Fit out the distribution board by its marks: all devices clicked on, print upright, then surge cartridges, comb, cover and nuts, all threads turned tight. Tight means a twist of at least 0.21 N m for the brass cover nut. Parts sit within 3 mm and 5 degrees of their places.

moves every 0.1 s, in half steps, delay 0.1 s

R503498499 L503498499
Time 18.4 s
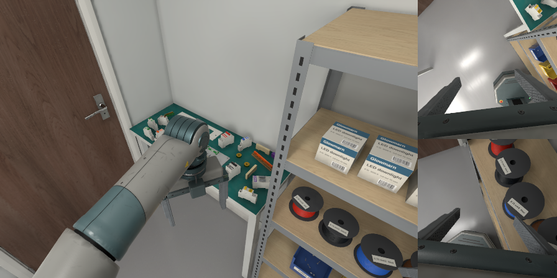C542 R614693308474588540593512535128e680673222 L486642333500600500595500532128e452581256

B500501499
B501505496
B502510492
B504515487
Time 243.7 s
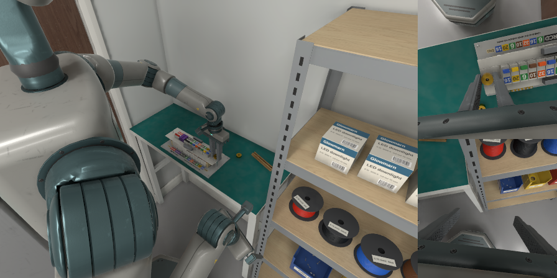C542 R521693340535588533551512415128e449673261 L499708449500600500446500584027e429612486

L499498497500648500500
L497498497500648500500e522466508
L497498497501650498500
L497498497501650498500
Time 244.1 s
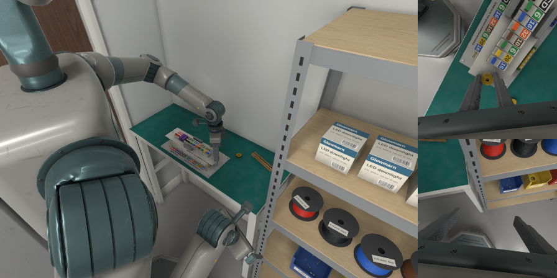C542 R521693340535588533551512415128e449672261 L499708449500600500513500599027e431608487

L497498497501650498500
L497498497502648501500e524468505
L497498497502650501500
L497496497503650499500
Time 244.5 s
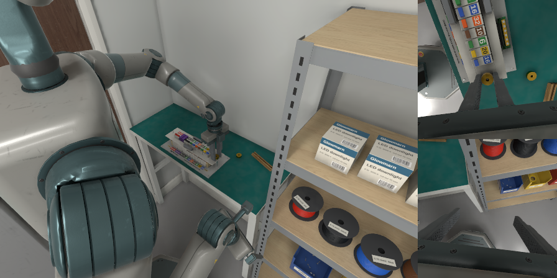C542 R521693340535588533551512415128e449673261 L499708449500600499586500551027e435602488

L497496497503650499500
L497496497501648498500e525468501
L497496497500648500500
L497496497500648500500
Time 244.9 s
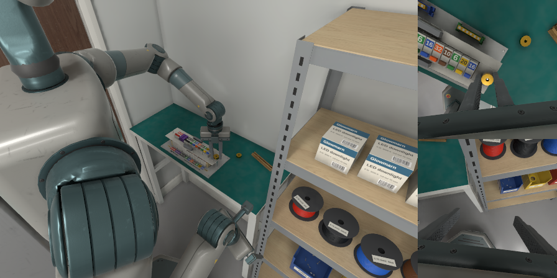C542 R521693340535588533551512415128e449673261 L499708449500600500598500483027e437598489

L498496495500650500500
L497496497500650500500e529468498
L497496497501650498500
L497496497501650498500
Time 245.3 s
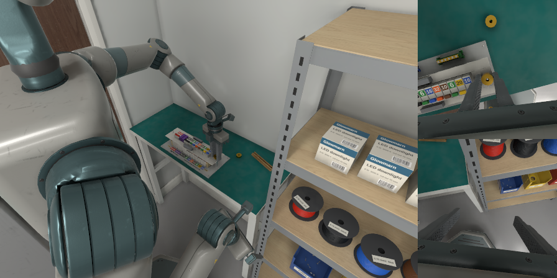C542 R521693340535588533551512415128e449673261 L500708449500600500556500417027e441593489

L497496497501642498500
L497496497500604500500
L497496497500554500510
L497496497500482500509e503500499
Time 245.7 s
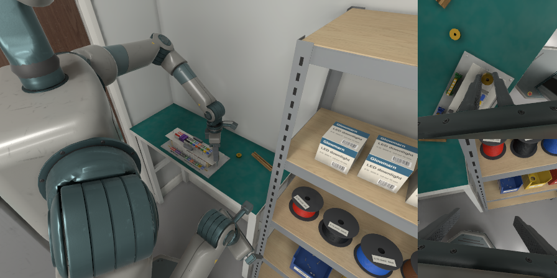C542 R521693340535588533551512415128e449673261 L499708449500600500489500401029e444589488

L499496497500422500500
L501498498500382500500
L501498498500364500500
L501498498500358500500e478532501
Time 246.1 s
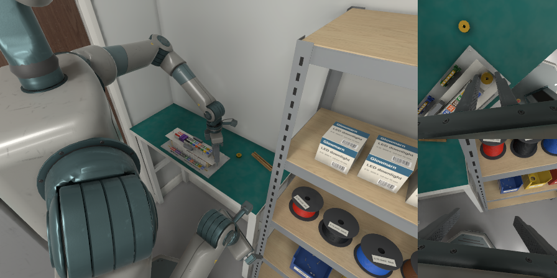C542 R521693340535588533551512415128e449673261 L499708449500600500535500406036e442591489

L499498497500356500500
L499498497500354500500
L499498497500354500500e482532497
L498498499500354500500
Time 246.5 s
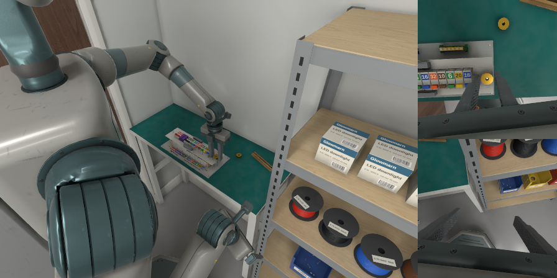C542 R521693340535588533551512415128e449673261 L499708449500600500586500450036e440595489

L500498500500354500500
L498498499500354500500e482528497
L499498497500354500500
L499498497500356500500
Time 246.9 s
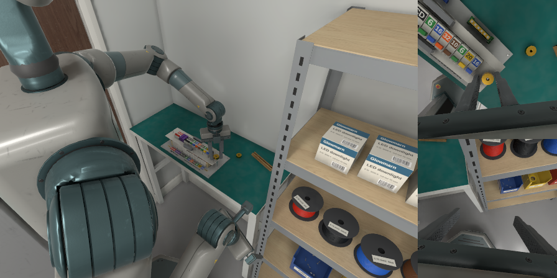C542 R521693340535588533551512415128e449673261 L499708449500600500594500535036e436601488

L499498497500356500500
L501498498501356498500e482528496
L498498499501354498500
L499498497500354500500
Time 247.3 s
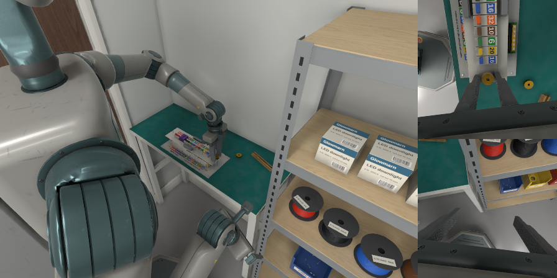C542 R521693340535588533551512415128e449673261 L499708449500600500550500586036e433604488

L499498497500354500500
L499498497500354500500
L499498497500356500500e484528492
L501498498500356500500
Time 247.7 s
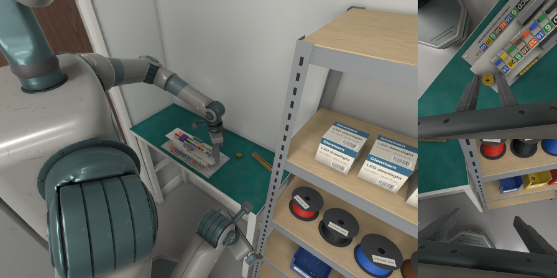C542 R521693340535588533551512415128e449673261 L499708449500600500465500594036e429611487

L501498498500356500500
L499500497500354500500
L499498497500362500500e487528489
L499498497500398500500
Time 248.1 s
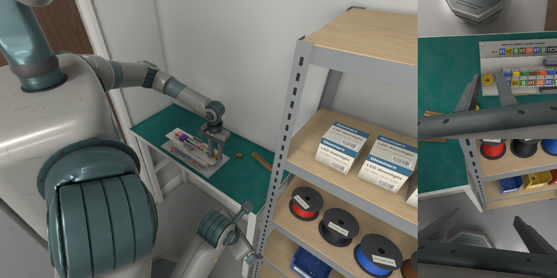C542 R521693340535588533551512415128e449673261 L499708449500600499409500542036e427615485

hold
hold
L499498497502492501500
hold
